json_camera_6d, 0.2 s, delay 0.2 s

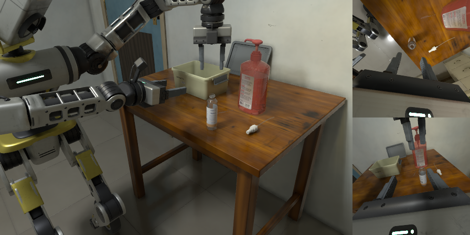R -12 -94 788, 74 -19 64, 67 33 -67, 80. L 113 -166 819, 5 88 48, 99 2 -14, 50. Camera 482, -5 -88 -48
{"right": {"position": [-0.012, -0.094, 0.788], "rotation": [0.081, -0.925, -0.372, 0.666, 0.327, -0.670], "gripper": 0.080}, "left": {"position": [0.113, -0.166, 0.819], "rotation": [0.137, -0.481, 0.866, 0.989, 0.022, -0.144], "gripper": 0.050}}

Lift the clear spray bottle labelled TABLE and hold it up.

{"right": {"position": [-0.010, -0.064, 0.805], "rotation": [0.080, -0.925, -0.371, 0.667, 0.327, -0.670], "gripper": 0.080}, "left": {"position": [0.115, -0.136, 0.836], "rotation": [0.137, -0.482, 0.866, 0.989, 0.023, -0.144], "gripper": 0.050}}
